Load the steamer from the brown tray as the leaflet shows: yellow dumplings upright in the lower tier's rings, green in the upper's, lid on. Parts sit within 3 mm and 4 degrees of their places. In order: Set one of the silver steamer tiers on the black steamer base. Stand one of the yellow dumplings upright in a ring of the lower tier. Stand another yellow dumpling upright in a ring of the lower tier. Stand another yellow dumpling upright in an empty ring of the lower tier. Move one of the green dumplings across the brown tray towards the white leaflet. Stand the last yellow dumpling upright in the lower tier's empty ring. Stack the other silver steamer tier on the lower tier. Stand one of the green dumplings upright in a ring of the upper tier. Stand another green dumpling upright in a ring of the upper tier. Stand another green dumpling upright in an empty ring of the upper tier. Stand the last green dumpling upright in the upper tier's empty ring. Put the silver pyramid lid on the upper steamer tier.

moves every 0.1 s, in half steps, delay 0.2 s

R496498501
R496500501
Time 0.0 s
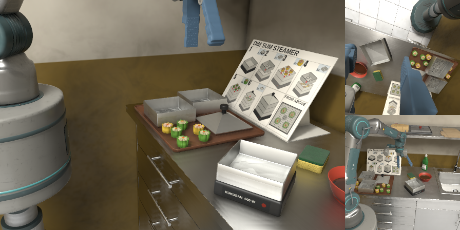C522 R507533433499600500458499591090e420436449

R496508501e504514499
R498520502e502526500
R498534502e502538500
R496542501e504542499
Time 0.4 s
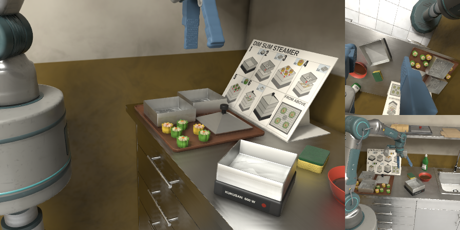C522 R507536433499600500458499591090e420438449

R496552501e506544499
R496546501e506544499
R497540503e502544500
R496536501e502544500
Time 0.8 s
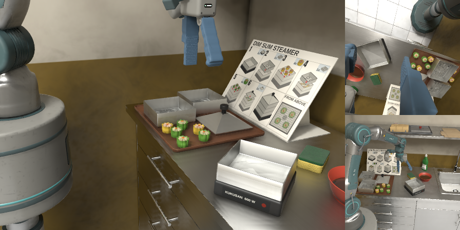C522 R507547433499600500458499591090e421447449

R496540501e502544500
R498540500e504544499
R498542500e504544499
R496538501e502542500
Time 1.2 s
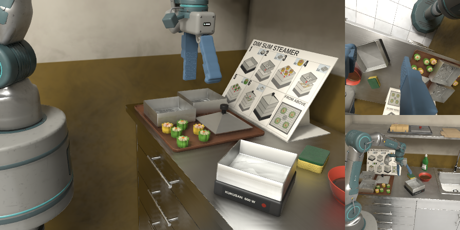C522 R507554433499600500458499591090e420454449

R496538501e502542500
R497536503e502542500
R498536502e502542500
R498538500e502542500
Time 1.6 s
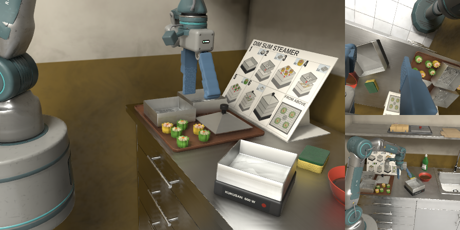C522 R507563433499600500458499591090e420463449

R496538501e502542500
R496540501e502542500
R496538501e502542500
R498532500e500542500
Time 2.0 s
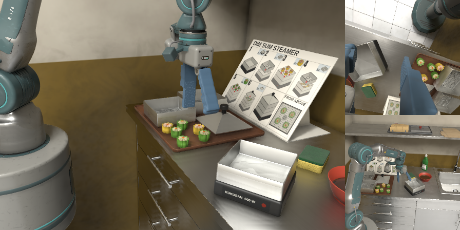C522 R507572433499600500458499591090e420472449

R498520500e498538500
hold
R497500503
hold
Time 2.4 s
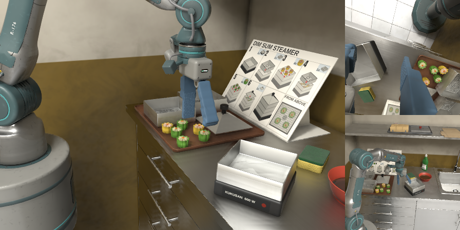C522 R507578433499600500458499591090e420481449

hold
R498498500
R498498500500500500460
R501500516500500498460
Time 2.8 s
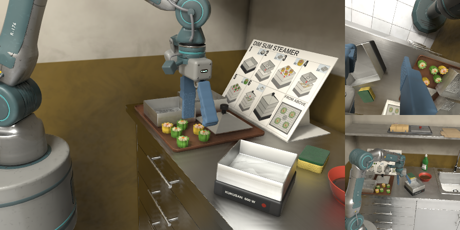C522 R507578433499600500458499591090e420481449

R508504537501500496460
R517506568503500493460
R524510589505502493466
R526514601504502491500
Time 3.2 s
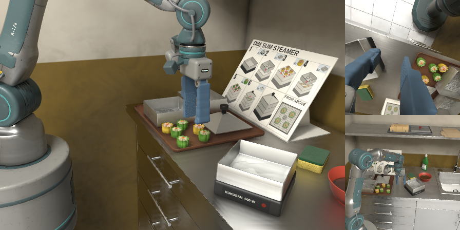C522 R508579438501600501458500591043e420481450

R527514605504500491500
R528512607506500489500
R528512607506500489500
R527514605506500490500
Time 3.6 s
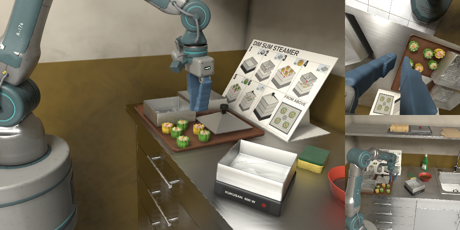C522 R514582459506600503459500591016e422481456

R529514604506500490500
R529514606506502489500
R529512606506502489500
R527512605506500490500
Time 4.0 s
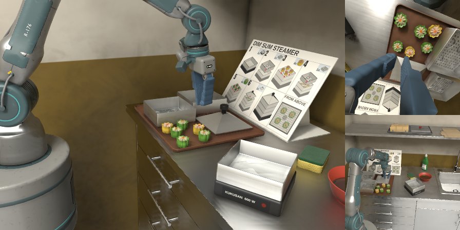C522 R521586481513599506459500591016e426483462

R529514604506500490500
R529514604506500489500
R529512604506500489500
R529512604506500489500
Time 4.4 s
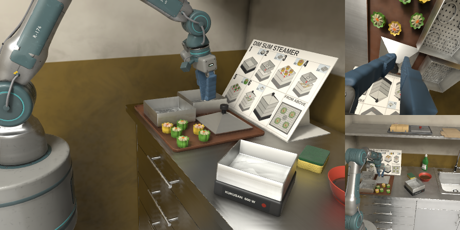C522 R527589504520598508460500592016e431486471

R529512602506500490500
R523510585504500491500
R518506562505500493500
R509502533
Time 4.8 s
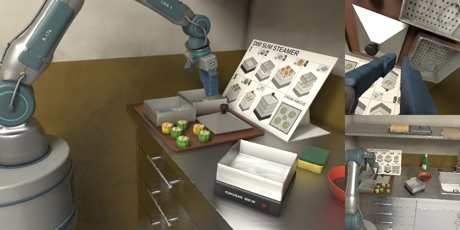C522 R533592525526596511460500592016e436492480

hold
hold
R498498498
hold
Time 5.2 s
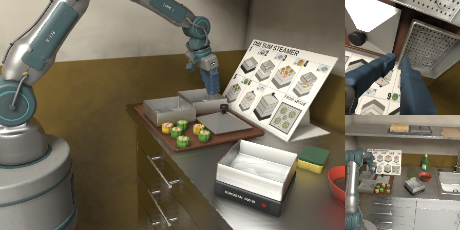C522 R535593531529595513460500592016e438494484

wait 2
R497496497
hold
R498496498
hold
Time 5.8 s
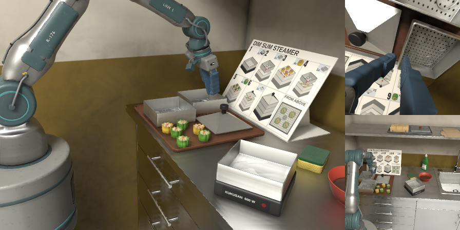C522 R535593531529595513460500592016e438494484

hold
R498518500500502498500
R498540502
R498558502
R500558498
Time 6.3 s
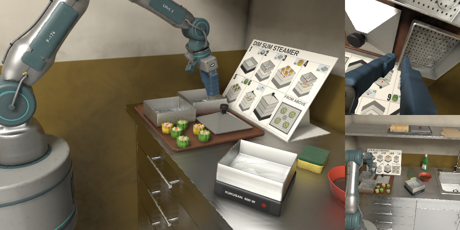C522 R535596531529595512461500592016e438494484

R499544496
R499524496
R497508497
hold
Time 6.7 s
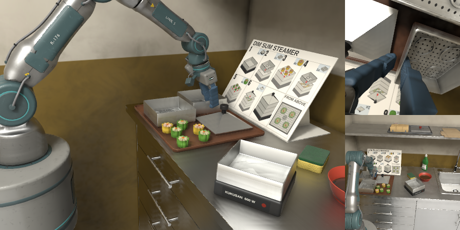C522 R535607532530595512461500592016e442498486

hold
R500498498500500500484
hold
hold
hold
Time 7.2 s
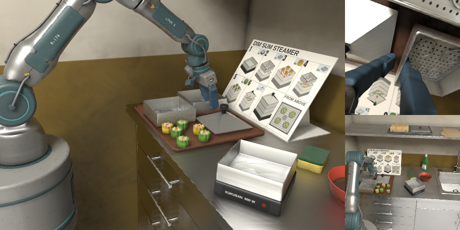C522 R535607531529595512461500592015e443498486

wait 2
R498494498
R498480498
R498462498
R498452500
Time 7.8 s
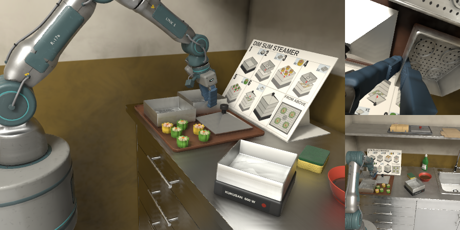C522 R535607531529595512461500592002e443498486

R498454500
R498470500
hold
R498496498
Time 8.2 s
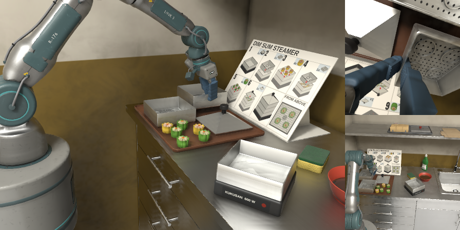C522 R535600531530595512461501592002e440496485

hold
R498494498502500500500
hold
R498484498
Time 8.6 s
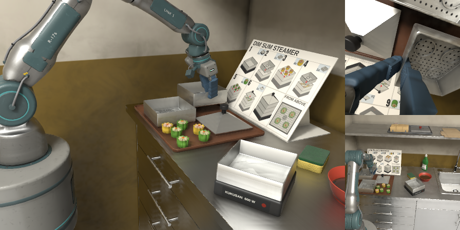C522 R535599531530595512461501592002e440495485

R500462498
R500438492502502502500
R500422484502504502500
R505418468502506500500
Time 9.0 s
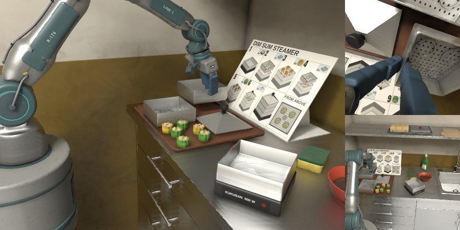C522 R536594531530595512461501592002e438495484

R512420450500510500500
R517438427500516500500
R521460407502520500500
R522482393502520500500
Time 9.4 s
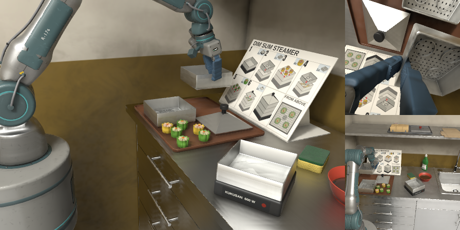C522 R538577521530595510468500595002e434490478

R520494387500522500500
R516502386500524500500
R510502385500524500500
R505500384500524500500
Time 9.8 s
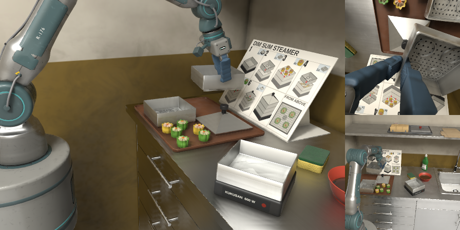C522 R543575497532595506484500599002e434488470

R501502383500524500500
R499502384500522500500
R497502384500522500500
R493502385500524500500
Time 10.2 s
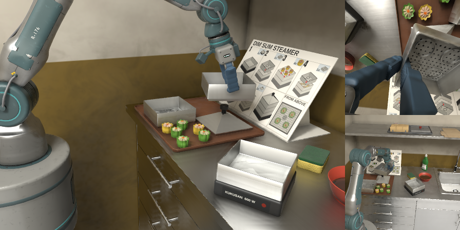C522 R544576476532595501499499600002e433487464

R491502385500524500500
R489502386500524500500
R489502386500524500500
R489502386500524500500
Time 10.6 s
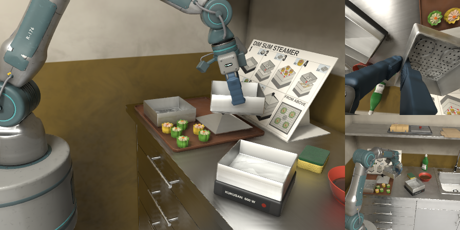C522 R544578451532595496516499599002e433486456

R489502386500524500500
R489502386500522500500
R489502386500522498500
R489500386500524498500
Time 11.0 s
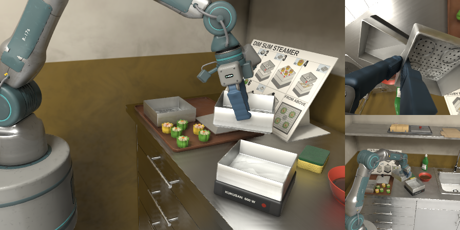C522 R542579423530595490535499594002e434488447

R488500388500524498500
R490502400500520500500
R493500422500516500500
R494498454500510498500
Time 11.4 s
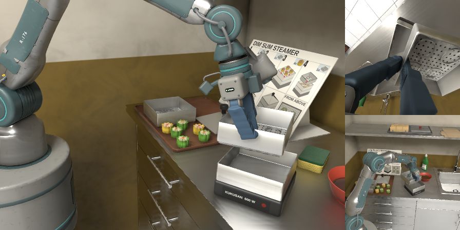C522 R540581400528595485550499587002e436490438

R494496483
hold
R498494502500500500500
hold
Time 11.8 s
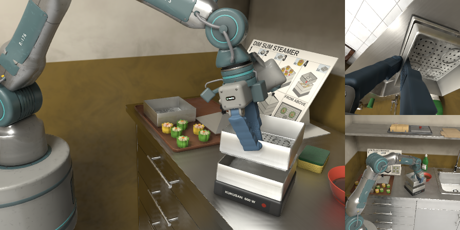C522 R540581393528595484554499584002e437491436

hold
R496506501
R494516501
R494522501
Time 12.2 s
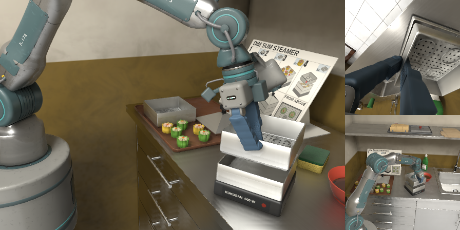C522 R540581393527595483554499584002e437491436

R497522503
R497518503
R498512502
R498508500502500498500
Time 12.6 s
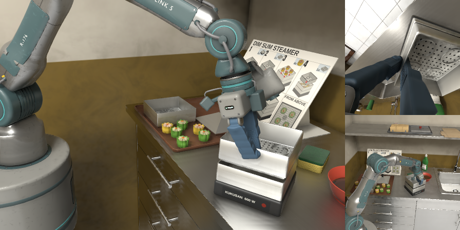C522 R540587393527595483554499584002e438492435

R496506501
R496504501
R498502500500500500510
R498498500500500500509
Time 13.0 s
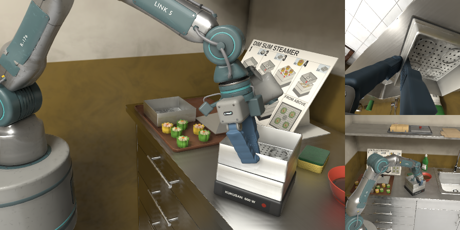C522 R540589393528595484554499584002e439493435

hold
hold
hold
hold
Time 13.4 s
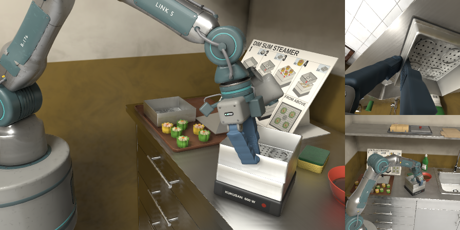C522 R540589393527595483554499584002e439493435

hold
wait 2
R499496504
R499494506
hold
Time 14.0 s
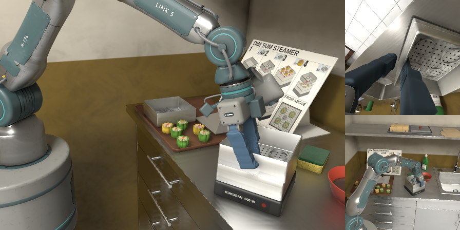C522 R540589393528595484554499584015e439493435

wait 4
R497496503
hold
R497496503
hold
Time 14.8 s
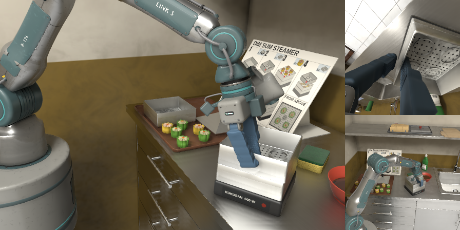C522 R540589394528595484554499584015e439493435

hold
R498476500
R498454502500500498532
R495436505
R495434513500494500500
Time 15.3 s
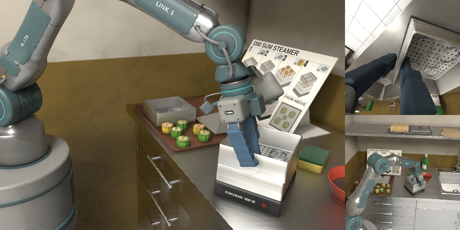C522 R540586394528595484554499584015e437492436

R491444533500484502500
R485464554500474502500
R481480570500466502500
R479490572500464502500
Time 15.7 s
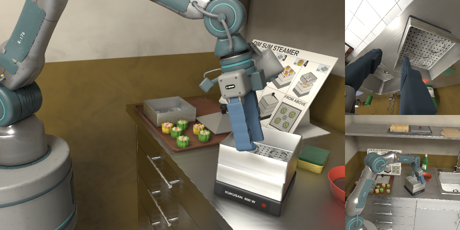C522 R539575397529595485549499587047e434489438

R481498574500464502500
R481502574500464502500
R479504574500464502500
R479504572502464502500
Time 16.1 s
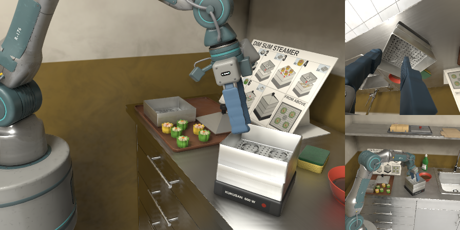C522 R536573412530595492526500597047e428485443

R479508572502464502500
R479508572500464502500
R479510574500464502500
R479512574500464502500
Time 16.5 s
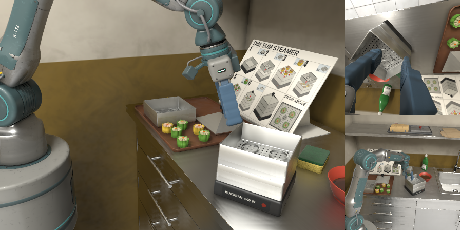C522 R531575429530595502496499600047e424482448

R479514574500464502500
R479516572500464502500
R477518573500464502500
R479520572500462502500
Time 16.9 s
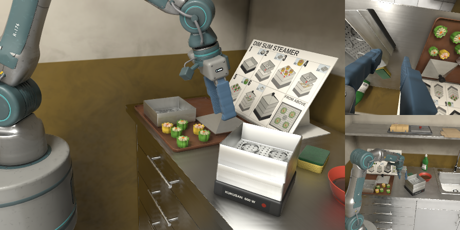C522 R527578445527596509469500595047e422481451

R479522572500462502500
R479524572500464502500
R477524575500464502500
R477526573500464502500
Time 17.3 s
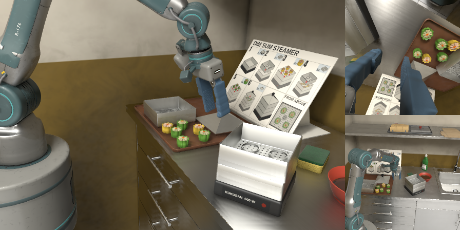C522 R524583458523596515447500585047e422481454

R479528572500464500500
R479530572500464500500
R477528573500464502500
R478528568500466502500
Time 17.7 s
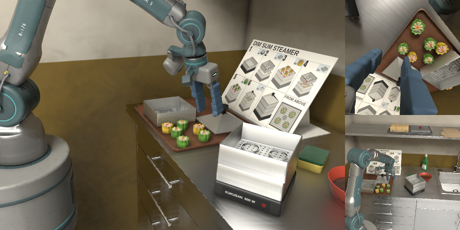C522 R520589473518596520427499568047e424482458

R483524553500472500500
R488516537500480500500
R492506520
R495500507
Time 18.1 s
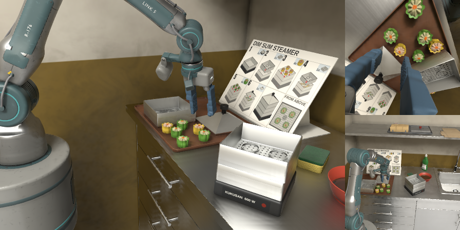C522 R516596488511597523411499546047e428484462

hold
hold
hold
hold
hold
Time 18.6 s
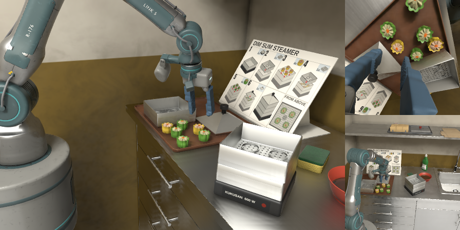C522 R515596490510597524410499544047e428484463

R498498498
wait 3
R498518498
R496542499
R496558499
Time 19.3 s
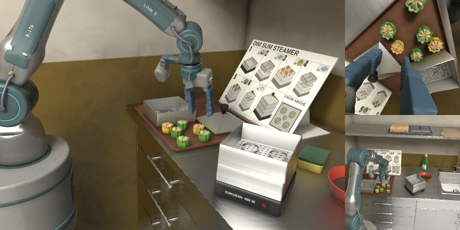C522 R515597489511597524410499544047e429484463

R498558500
R496546499
R496526499500500498500
R498508500
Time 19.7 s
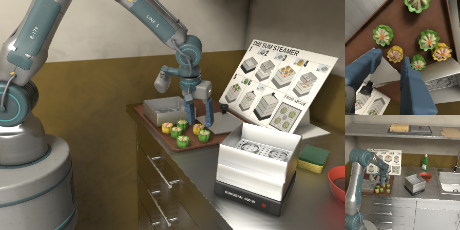C522 R515607489510597524410499544047e433487463

R498500500
hold
R498498500500500500488
hold
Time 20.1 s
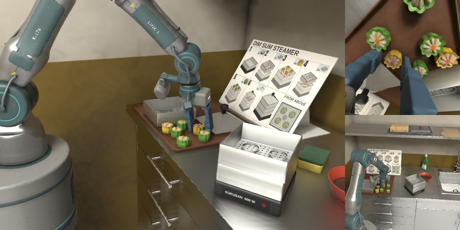C522 R515611489511597524410499544047e435488464

hold
hold
R496494501
R496480501
R498464500
